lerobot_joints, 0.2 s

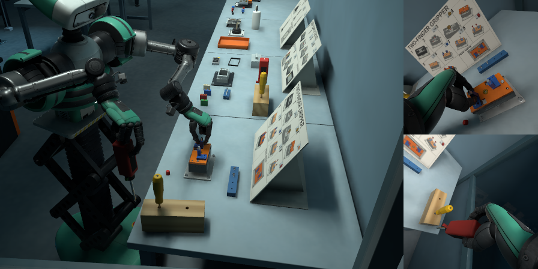R joints 138 74 -114 128 -109 86 -135, 438 -297 294, 0 -31 -95, 100 1 0, 37, tips 13 18 124, 22 70 125, 7 71 126, -10 43 56, -21 37 54. L joints 79 38 -87 115 37 -91 95, 485 80 99, 4 -1 -100, -95 -30 -4, 2, tips 14 -34 124, 16 -58 126, 7 -44 66, -9 -40 59, -21 -38 54. Torso joints 297. Base. Camera 975 -943 883, -36 75 -55, 90 43 0
{"right_j1.pos": 137.8, "right_j2.pos": 73.7, "right_j3.pos": -114.1, "right_j4.pos": 128.2, "right_j5.pos": -108.8, "right_j6.pos": 86.1, "right_j7.pos": -134.5, "right_grip.pos": 39, "right_thumb_x.pos": 13.1, "right_thumb_y.pos": 18.0, "right_thumb_z.pos": 124.4, "right_index_x.pos": 22.1, "right_index_y.pos": 69.9, "right_index_z.pos": 124.7, "right_middle_x.pos": 6.7, "right_middle_y.pos": 70.9, "right_middle_z.pos": 125.7, "right_ring_x.pos": -10.4, "right_ring_y.pos": 42.9, "right_ring_z.pos": 56.2, "right_little_x.pos": -21.1, "right_little_y.pos": 37.5, "right_little_z.pos": 54.2, "left_j1.pos": 78.7, "left_j2.pos": 38.1, "left_j3.pos": -87.4, "left_j4.pos": 115.2, "left_j5.pos": 36.8, "left_j6.pos": -91.0, "left_j7.pos": 95.1, "left_grip.pos": 2, "left_thumb_x.pos": 14.4, "left_thumb_y.pos": -34.2, "left_thumb_z.pos": 124.4, "left_index_x.pos": 15.7, "left_index_y.pos": -58.5, "left_index_z.pos": 126.3, "left_middle_x.pos": 6.7, "left_middle_y.pos": -43.6, "left_middle_z.pos": 65.9, "left_ring_x.pos": -9.3, "left_ring_y.pos": -40.2, "left_ring_z.pos": 59.4, "left_little_x.pos": -20.6, "left_little_y.pos": -38.3, "left_little_z.pos": 54.2, "t1.pos": 296.9, "forward.pos": 0.0, "left.pos": 0.0, "turn_left.pos": 0.0}

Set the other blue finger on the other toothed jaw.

{"right_j1.pos": 137.9, "right_j2.pos": 73.6, "right_j3.pos": -114.0, "right_j4.pos": 128.2, "right_j5.pos": -108.7, "right_j6.pos": 86.3, "right_j7.pos": -134.5, "right_grip.pos": 23, "right_thumb_x.pos": 14.3, "right_thumb_y.pos": 35.0, "right_thumb_z.pos": 121.4, "right_index_x.pos": 21.9, "right_index_y.pos": 63.0, "right_index_z.pos": 123.3, "right_middle_x.pos": 5.6, "right_middle_y.pos": 61.3, "right_middle_z.pos": 122.6, "right_ring_x.pos": -10.6, "right_ring_y.pos": 43.1, "right_ring_z.pos": 55.7, "right_little_x.pos": -20.5, "right_little_y.pos": 37.5, "right_little_z.pos": 54.5, "left_j1.pos": 78.7, "left_j2.pos": 38.1, "left_j3.pos": -87.5, "left_j4.pos": 115.3, "left_j5.pos": 36.7, "left_j6.pos": -91.0, "left_j7.pos": 95.1, "left_grip.pos": 4, "left_thumb_x.pos": 14.6, "left_thumb_y.pos": -32.9, "left_thumb_z.pos": 124.2, "left_index_x.pos": 15.8, "left_index_y.pos": -59.9, "left_index_z.pos": 126.1, "left_middle_x.pos": 6.7, "left_middle_y.pos": -43.5, "left_middle_z.pos": 65.7, "left_ring_x.pos": -9.5, "left_ring_y.pos": -40.3, "left_ring_z.pos": 59.1, "left_little_x.pos": -20.5, "left_little_y.pos": -38.9, "left_little_z.pos": 54.0, "t1.pos": 297.0, "forward.pos": -0.1, "left.pos": 0.0, "turn_left.pos": 0.0}
